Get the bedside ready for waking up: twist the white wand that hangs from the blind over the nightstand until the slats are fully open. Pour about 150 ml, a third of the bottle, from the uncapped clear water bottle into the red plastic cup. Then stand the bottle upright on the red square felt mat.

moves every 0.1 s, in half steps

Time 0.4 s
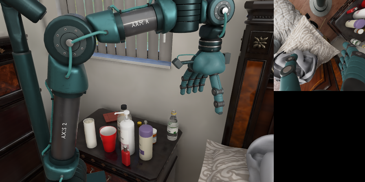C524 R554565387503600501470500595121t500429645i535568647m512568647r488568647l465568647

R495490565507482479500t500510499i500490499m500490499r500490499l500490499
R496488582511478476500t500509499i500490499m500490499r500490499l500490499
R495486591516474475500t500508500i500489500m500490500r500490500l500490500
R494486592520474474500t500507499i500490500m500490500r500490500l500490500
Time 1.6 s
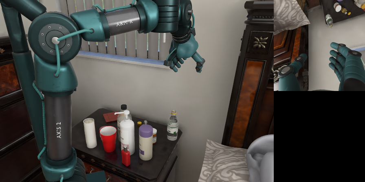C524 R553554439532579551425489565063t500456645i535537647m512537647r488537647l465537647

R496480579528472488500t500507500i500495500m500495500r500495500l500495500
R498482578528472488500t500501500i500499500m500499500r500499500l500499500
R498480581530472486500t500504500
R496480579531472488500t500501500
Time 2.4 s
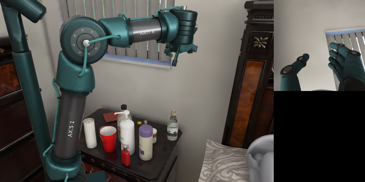C524 R551546473517547587405485527056t500461645i535535647m512535647r488535647l465535647

R497482577531474491500t500501500
R497482577531474491500
R497482577530474489500
R494482576531474488500
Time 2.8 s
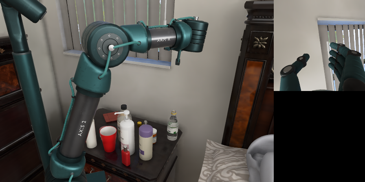C524 R550541489503527596401489506056t500462644i535536647m512536647r488536647l465536647

R493484575533476490500
R494486573533476490500
R493486572533478490500
R495488558527482492500
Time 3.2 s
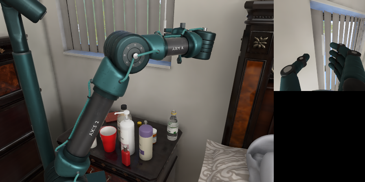C524 R548538503488506599401497488056t500462644i535536647m512536647r488536647l465536647

R494492541518488494500
R498496520510492497500
R499498508
hold
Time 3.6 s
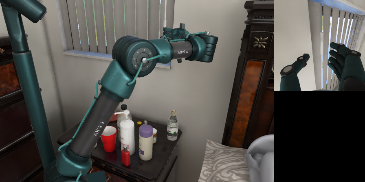C524 R548537507483500599401500483056t500462644i535536647m512536647r488536647l465536647

hold
hold
R494498512t500502500i500498500m500498500r500498500l500498500
R488496530t500505500i500495500m500495500r500495500l500495500
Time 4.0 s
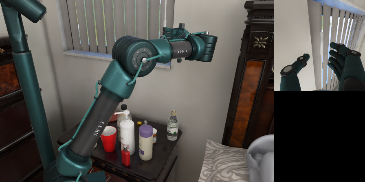C524 R547536509483500599401500483054t500463644i535535647m512535647r488535647l465535647

R481496551
R478496563t500505500i500495500m500495500r500495500l500495500
R475496571t500505500i500495500m500495500r500495500l500495500
R477496571t500505500i500495500m500495500r500495500l500495500
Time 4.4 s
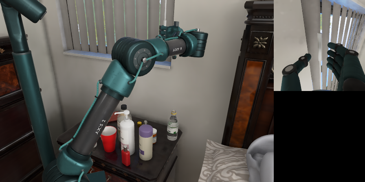C524 R543536522483500599401500483043t500468645i535529647m512529647r488529647l465529647

R483498565t500505500i500495500m500495500r500495500l500495500
R486498557t500505500i500495500m500495500r500495500l500495500
R493500539t500506500i500495500m500495500r500495500l500495500
R494500525t500506500i500495500m500495500r500495500l500495500
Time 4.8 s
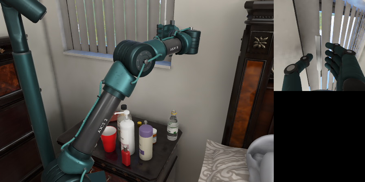C524 R541535532483500599401500483032t500473645i535523647m512523647r488523647l465523647

R499500511t500506500i500495500m500495500r500495500l500495500
Rt500506500i500495500m500495500r500495500l500495500
Rt500505500i500495500m500495500r500495500l500495500
Rt500505500i500495500m500495500r500495500l500495500
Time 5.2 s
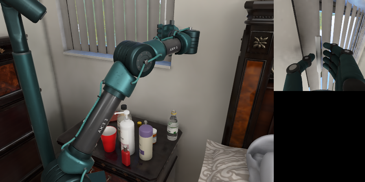C524 R540535533483500599401500483021t500478645i535517647m512517647r488517647l465517647

Rt500505500i500495500m500495500r500495500l500495500
Rt500505500i500495500m500495500r500495500l500495500
Rt500505500i500495500m500495500r500495500l500495500
R500500500500502500500t500501500i500498500m500498500r500498500l500499500
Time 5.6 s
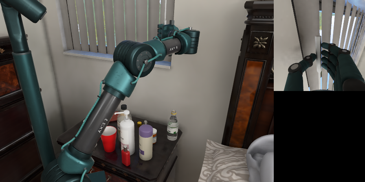C524 R540535533483500599401500483013t500482645i535513647m512513647r488513647l465513647

R500500500500508500500t500511495i500496498m500496498r500496498l500496498
R498500501500516500500t500521489i500492496m500492496r500492496l500492496
R498500501500528500500t500529484i500488495m500488495r500488495l500488495
R497500500500536500500
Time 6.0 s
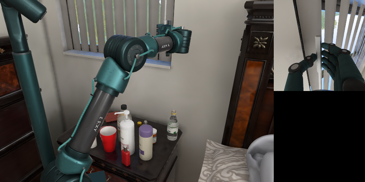C524 R540535533497500600400500497010t500484643i535512646m512512646r488512646l465512646

R494500499500542500500
R494500499500542500500t500526486
R496500501499540498500r500488495l500488495
R497500500499540498500
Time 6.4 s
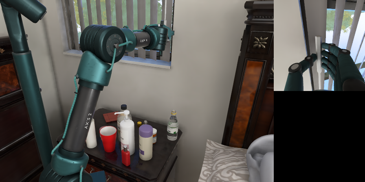C524 R540535533525500597403500525010t500485643i535513646m512512646r488512646l465512646

R497500500500542500500
R496500501500542500500
R496500501500542500500
R497500500500542500500
